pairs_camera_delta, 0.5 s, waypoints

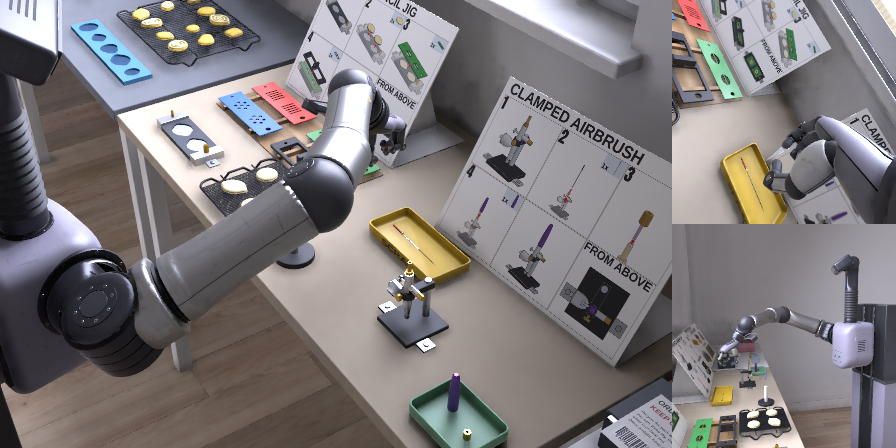R 76 -108 1471, 1 79 61, 62 -48 62, 11, tips 15 23 91, 14 56 92, 6 36 62, -8 34 56. Base. Camera 972, -1 -80 -61

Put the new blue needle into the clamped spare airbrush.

position x=-73 y=+12 z=-20 rotation rx=-0.5 ry=-27.7 rz=-20.6 grip=-1 thumb thumb_x=+0 thumb_y=+1 thumb_z=+0 index index_x=+0 index_y=+0 index_z=+0 middle middle_x=+0 middle_y=+0 middle_z=+0 ring ring_x=+0 ring_y=+0 ring_z=+0 | base forward=+0 left=+0 turn_left=+0.0
